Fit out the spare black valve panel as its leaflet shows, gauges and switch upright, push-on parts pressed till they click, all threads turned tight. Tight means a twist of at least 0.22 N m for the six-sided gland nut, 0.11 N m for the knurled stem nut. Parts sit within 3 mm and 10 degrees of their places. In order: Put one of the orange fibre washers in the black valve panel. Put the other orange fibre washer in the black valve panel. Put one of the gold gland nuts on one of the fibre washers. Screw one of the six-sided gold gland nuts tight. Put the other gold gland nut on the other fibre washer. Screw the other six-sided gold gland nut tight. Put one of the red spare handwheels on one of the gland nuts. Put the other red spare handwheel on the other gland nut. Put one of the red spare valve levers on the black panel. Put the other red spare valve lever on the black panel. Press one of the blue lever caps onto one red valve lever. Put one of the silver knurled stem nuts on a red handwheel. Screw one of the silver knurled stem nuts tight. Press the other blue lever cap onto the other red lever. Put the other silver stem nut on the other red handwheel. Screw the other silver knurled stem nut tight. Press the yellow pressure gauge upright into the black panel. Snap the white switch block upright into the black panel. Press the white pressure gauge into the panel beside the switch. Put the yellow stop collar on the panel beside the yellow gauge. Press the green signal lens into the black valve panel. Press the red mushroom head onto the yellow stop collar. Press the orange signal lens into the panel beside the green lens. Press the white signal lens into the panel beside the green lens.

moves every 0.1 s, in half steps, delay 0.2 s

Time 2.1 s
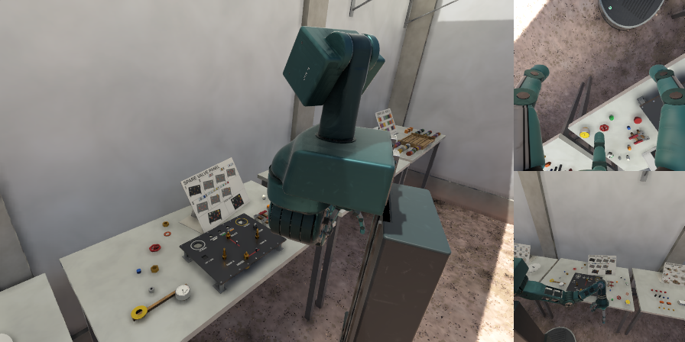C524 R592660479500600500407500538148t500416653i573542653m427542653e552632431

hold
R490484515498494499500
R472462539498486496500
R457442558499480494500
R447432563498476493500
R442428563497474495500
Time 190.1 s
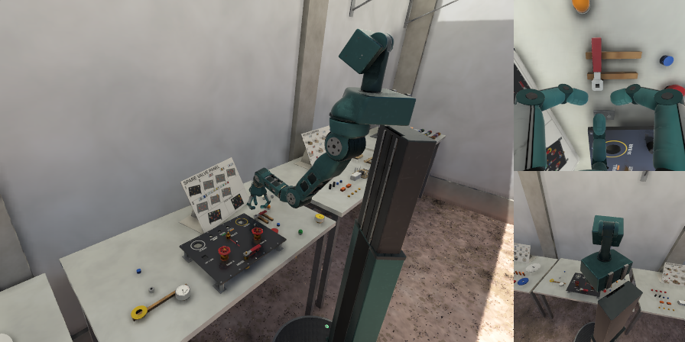C524 R509708578500600499526499403034t500474637i522513637m478513637e551643508

hold
hold
R498510499
R500522497
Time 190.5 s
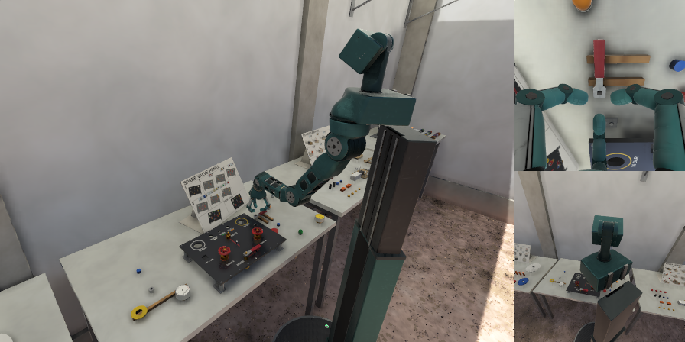C524 R509710578500600500526500403034t500474637i522513637m478513637e551643508

R500528497
R498530499500498500500
R500528500
R500524500
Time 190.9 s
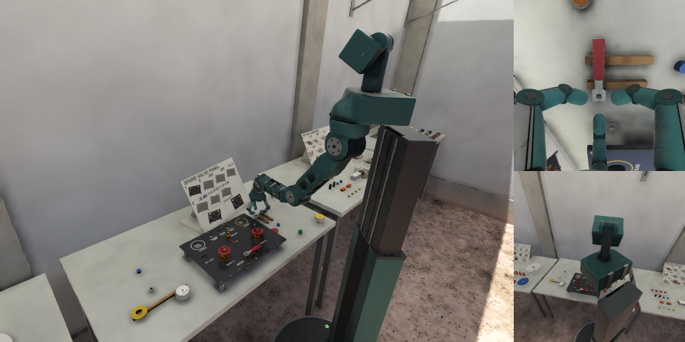C524 R509715578500600499526500403034t500474637i522513637m478513637e550642508

R500518500
R500514500
hold
hold
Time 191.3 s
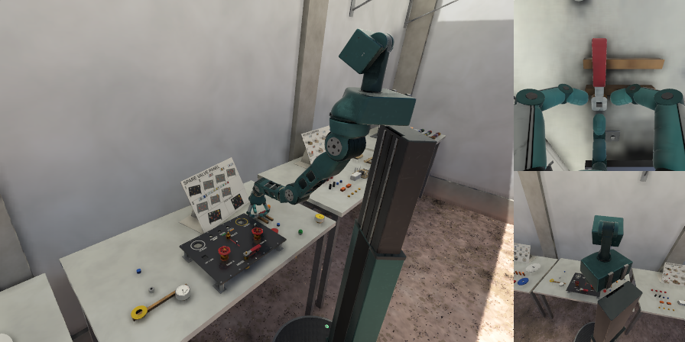C524 R509720578500600499527499404034t500474637i522513637m478513637e550642510

hold
Rt500506500i496497500m505497500
hold
Ri496497500
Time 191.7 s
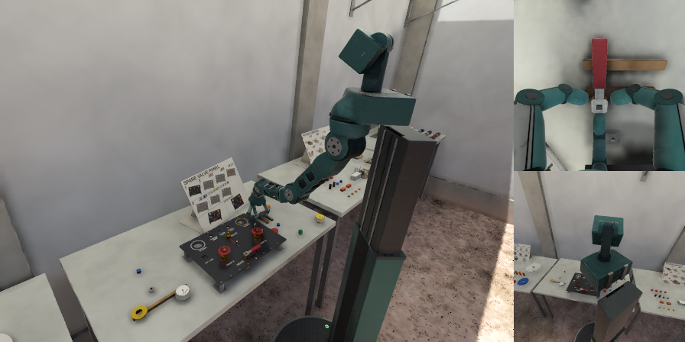C524 R509720578500600500527500404032t500476637i521512637m479512637e549641510

Rt500503500i496497500m505497500
Rt500503500i496497500m505497500
Rt500499500i499500500m501500500
Rt500501498i496498497m504498497
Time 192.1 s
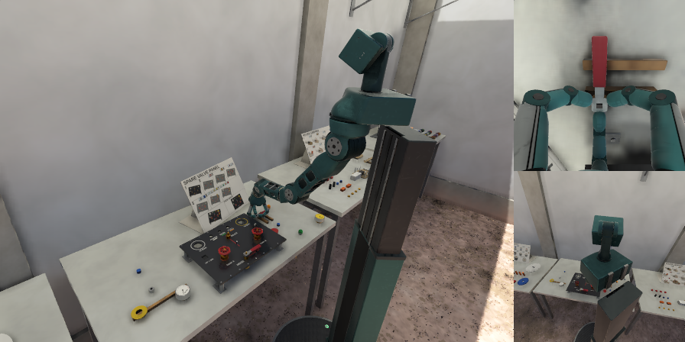C524 R509720578500600500527500404022t500481637i517510637m484510638e549641510

Ri495497496m505497496
Rt500504498i495497497
hold
Rm505497497
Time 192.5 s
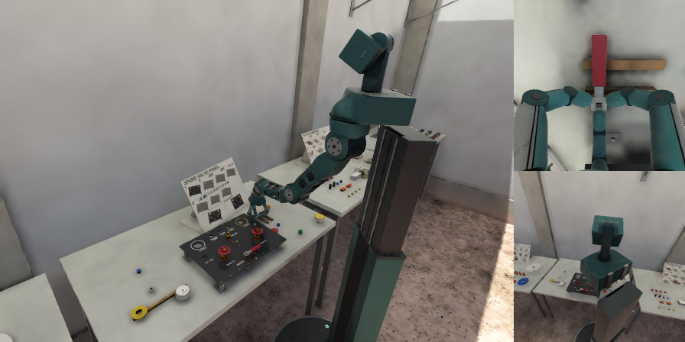C524 R509720578500600500527500404021t500480636i516509636m484509636e549641510

Ri494496497m506496497
Rt500505497i493496496m507496496
R500488500i492495495
R500464500t500506497i492495495m508495495
R500436500t500505498i494496496m506496497
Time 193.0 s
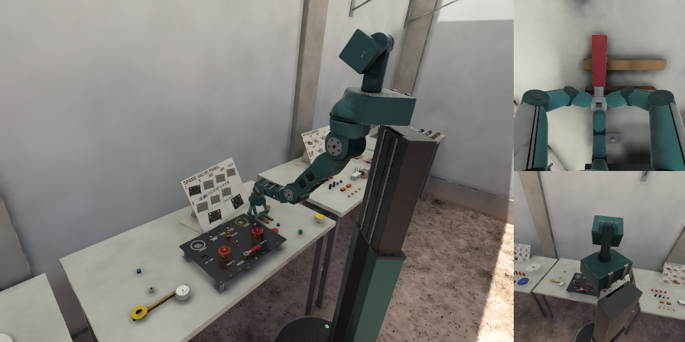C524 R509720578500600500527500404021t500480636i516509637m484509636e550642509

R500416500m506496496
R500406500t500505497i493495495m507496496
R500402500t500506496i492494494m508495495
R500404500t500507495i491494493m508495494
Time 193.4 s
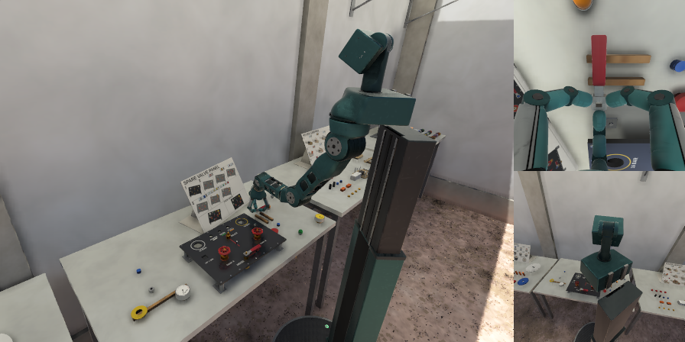C524 R509708578500600500527500404021t500480637i516509637m485509637e551644507

R499408502i491494493m508494494
R499416502i491494493
R500432500i491494494
R500454500
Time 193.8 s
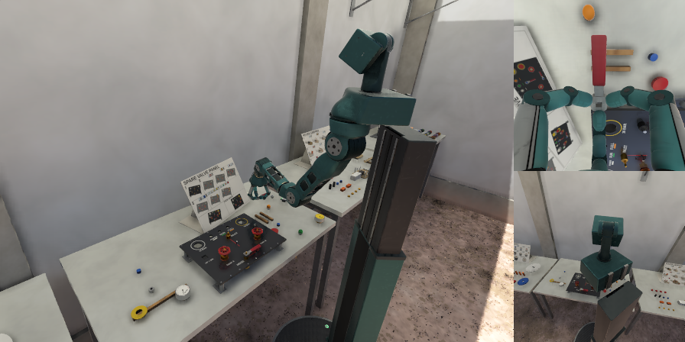C524 R509686578500600500527500404021t500481637i516509637m485509637e550643508

R500480500t500506496i493494495m507495496
Rt500505497i494495496m505496497
R500500500i494495496m505496497
Ri494495495m505496496
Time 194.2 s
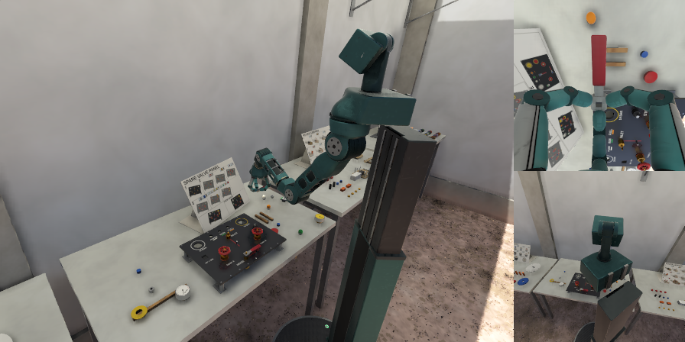C524 R509678578500600500527500404021t500481637i516509637m485509637e550642510

Ri494495495m505496496 B500500502
Ri494495495m505496496 B500500509
Ri494495496m505496497 B500500519
Ri494494496m505496497 B500500530
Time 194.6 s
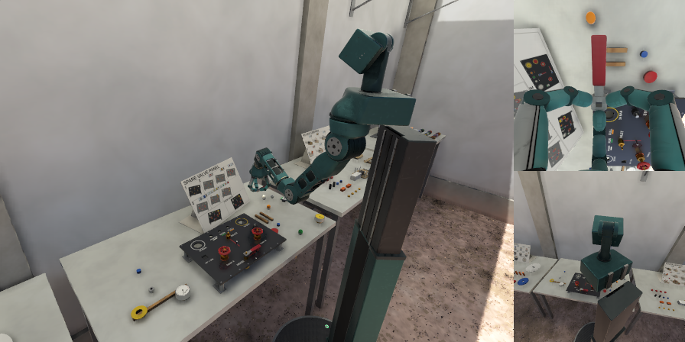C524 R508678577500600499527500404021t500481637i516509637m485509637e549641509

R497500497i494494496m505496497 B500500539
Ri494494496m505496497 B500500548
Ri494494495m505496496 B500500556
Ri494494495m505496496 B500500564
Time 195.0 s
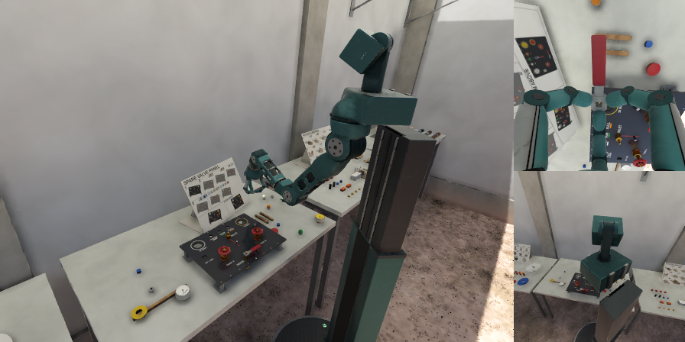C524 R498678568500600499536499407021t500481637i516509637m485509637e545641504

R500500497t500505496i494494495m505496496 B500500569
Ri494494495m505496497 B500500574
Ri494494495m505496497 B500500578
Ri494494495m505496497 B500500581
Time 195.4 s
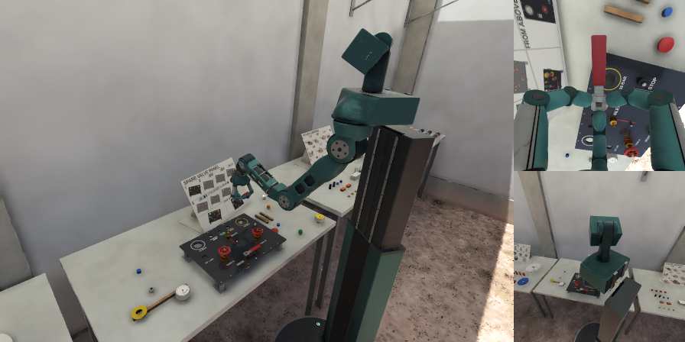C524 R481678547500600499553500415021t500480637i516509637m485509636e539642492

Ri494494495m505496497 B500500583
Ri494494495m505496497 B500500583
Ri494494495m504496497 B500500582
R500498500i494494495m504496497 B500500579
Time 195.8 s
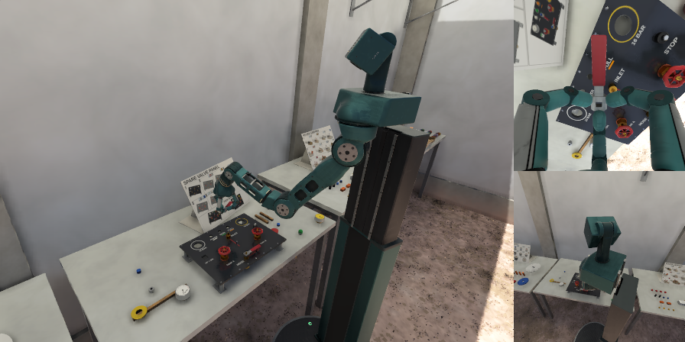C524 R466678517500600500572500431021t500480637i516509637m485509637e535642478

Ri494494495m504496497 B500500575
Ri494494495m504496497 B500500571
Ri494494495m504496497 B500500565
Ri494494495m504496497 B500500558
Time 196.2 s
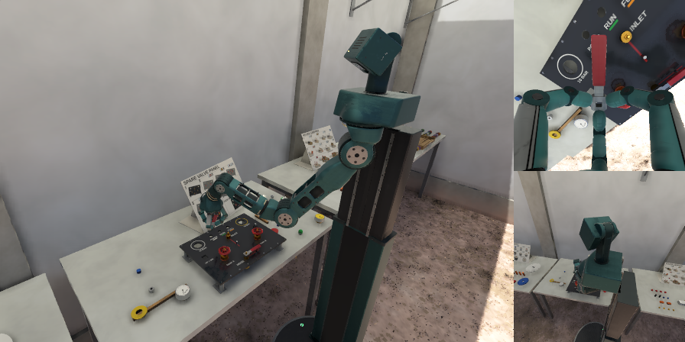C524 R459678486500600500586500449021t500480637i516509637m485509637e535641463

Ri494494495m504496497 B500500549
R500500503i494494495m504496497 B500500540
Ri494494495m504496497 B500500531
Ri494494495m504496497 B500500522
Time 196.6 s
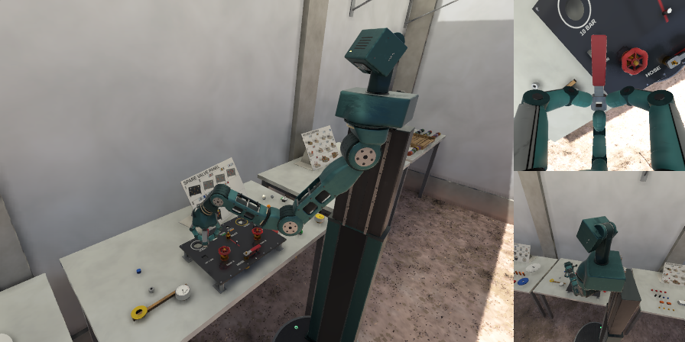C524 R458678463500600500593500464021t500480637i516509637m485509637e537641454

Ri494494495m504496497 B500500512
R500500503i494494495m504496497 B502500501
Ri495494495m504496497 B506500491
Rt500506496i495494495m504496497 B513500481
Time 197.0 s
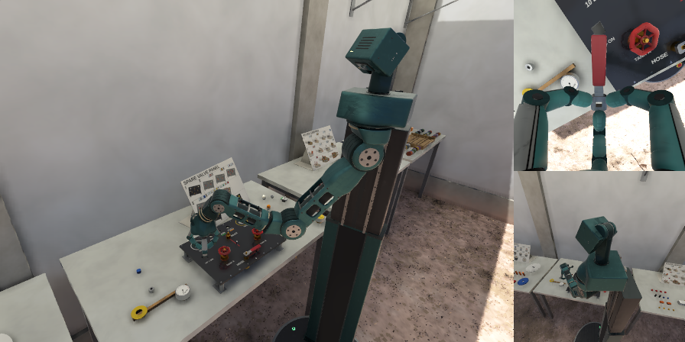C524 R458678455500600500595500469021t500480637i516509637m485509637e537641451

Ri495494495m504496497 B521499471
R497502497i495493495m504496497 B528499461
Ri495493495m504496497 B534499453
Ri495493495m503496497 B540498445
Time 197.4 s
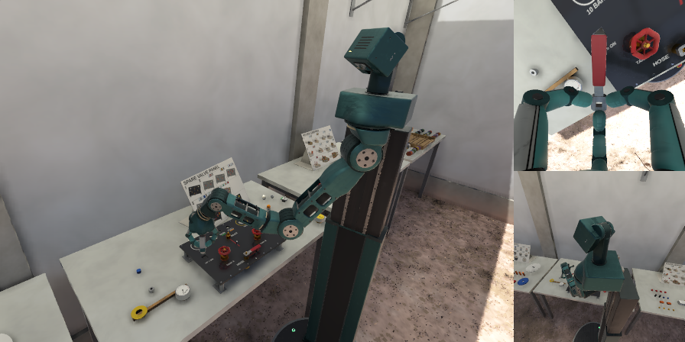C524 R454678460500600499593500463021t500480637i516509636m485509637e532642450

Ri495493495m503496497 B545497437
R499500502500502500500i495493495m503496498 B550497431
Ri495493495m503496498 B554497428
R497500500i495493495m503496498 B557496423
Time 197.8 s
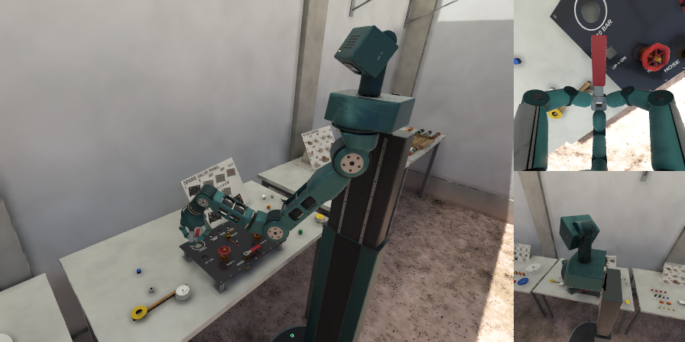C524 R444678470500600499585500448021t500480637i516509636m484509636e518642447

Ri495493495m503496498 B559496419
Ri495493495m503496498 B560495418
Ri495493495m503496498 B560495418
Ri495493495m503496498 B560495419
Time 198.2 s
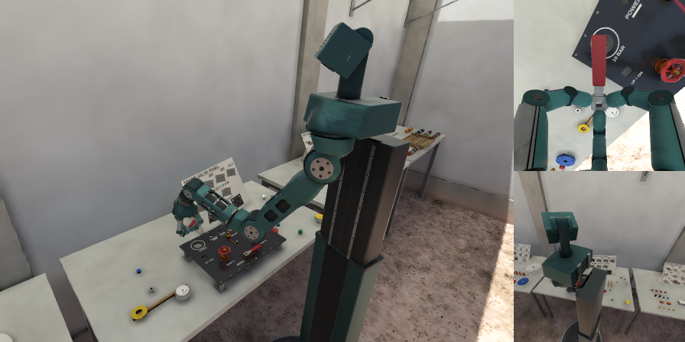C524 R432678486500600500570500429021t500480637i516509636m484509637e499641448

Ri495494496m503496498 B558496423
Ri495494496m503496498 B555496425
Ri495494496m503496498 B552496428
Ri495494495m503495498 B549496434
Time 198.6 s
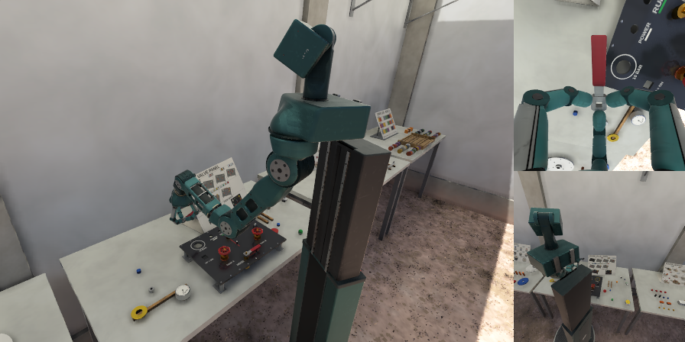C524 R425678504500600499554500416021t500480637i516509636m484509637e485641451

Ri495494495m503495498 B545497442
Ri495494496m503495498 B539498449
Ri495494496m503495498 B532498457
Ri495494496m503495498 B526498465
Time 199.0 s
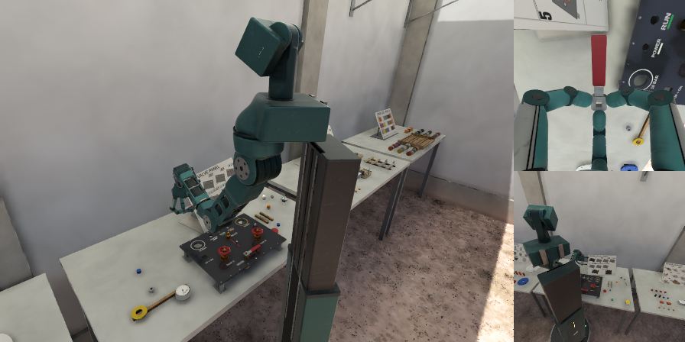C524 R422678523500600499534500406021t500481637i516509636m484509637e467641459

R504498498i495494496m503495498 B519499475
Ri495494496m503495497 B512499485
R500498497i495494496m503495497
Ri495494496m503495497
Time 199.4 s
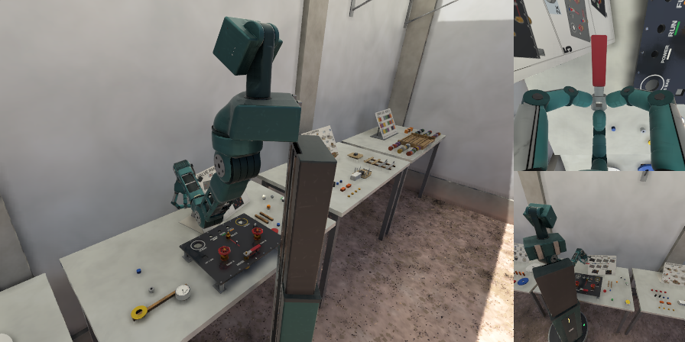C524 R422678531500600499525500403021t500481636i516509636m485509637e462641463

Ri495494496m503495497
Ri495494496m503495497
Ri495494496m503495497
Ri495494496m503495497
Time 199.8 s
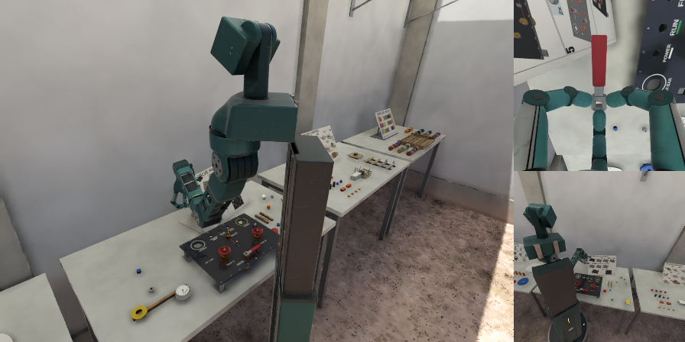C524 R422678531500600500525500403021t500481636i516509636m485509637e461641463

Ri495494496m503495497
Ri495494496m503495497
Ri495494496m503495497
Ri495494496m503495497
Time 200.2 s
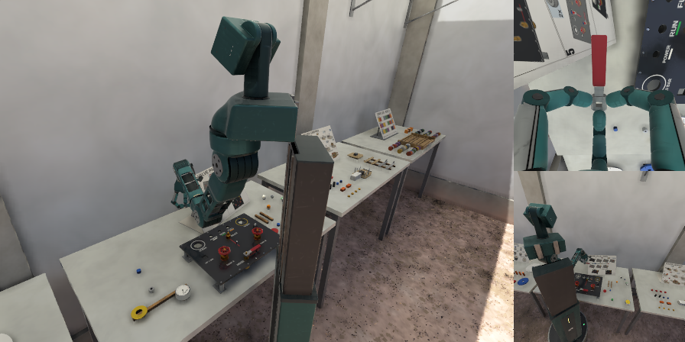C524 R422678532500600500524500403021t500481636i516509636m485509637e461641463

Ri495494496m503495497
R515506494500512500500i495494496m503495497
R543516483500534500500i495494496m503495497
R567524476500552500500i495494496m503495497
